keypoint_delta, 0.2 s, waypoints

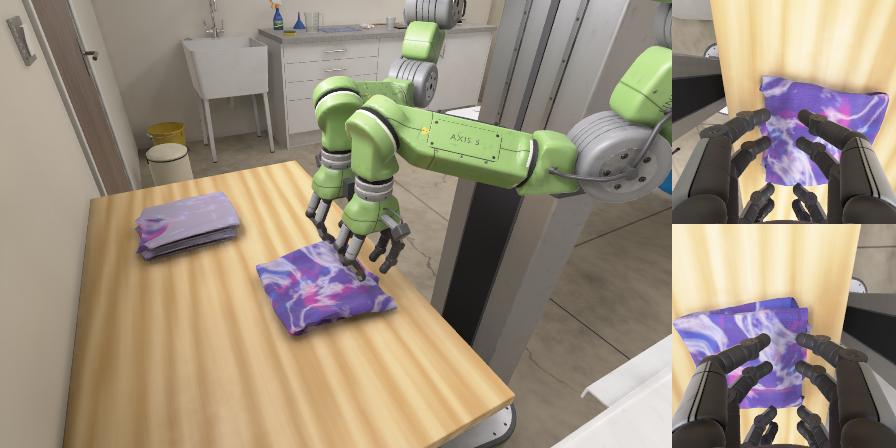R 7 434 613, 0 100 0, 89 0 45, 27, tips 18 -22 146, 18 21 146, -18 21 146, -18 -22 146. L 62 435 506, 0 100 0, -89 0 -45, 29, tips 18 22 147, 18 -23 147, -18 -23 147, -18 23 147. Base. Camera 518, 1 57 82, 100 -1 0

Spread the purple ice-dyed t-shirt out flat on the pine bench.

R506501503495500497503500502t500499500i500501501m500502501r500499501 L505501504495499496503500500t500500500i500499500m500500500r500500500
